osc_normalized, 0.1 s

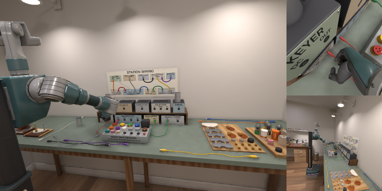R 646 -52 58, 24 53 -81, 26 -84 -47, 12, tips 17 27 106, 17 66 108, 7 43 74, -10 40 66, -22 39 60. Base. Camera -454 -697 529, 95 21 -21, 21 -98 -6

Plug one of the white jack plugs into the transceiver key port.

[-0.058, 0.078, 0.028, -0.028, -0.018, 0.170, 0.75, 0.000, 0.000, 0.000, 0.000, 0.000, 0.000, 0.000, 0.000, 0.000, 0.000, 0.000, 0.000, 0.000, 0.000, 0.000, 0.000, 0.000, 0.000]
